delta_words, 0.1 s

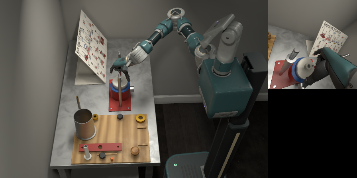R -80 1259 1222, -4 100 -2, -85 -2 52, 71, tips 15 -12 123, 15 105 123, 6 43 74, -10 40 66, -22 39 60. Base. Camera 1428, 0 75 67, 100 0 0

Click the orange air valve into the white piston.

R right 1 up 11 near 3 close 6t500503501i500490502m500500501r500500500l501500499
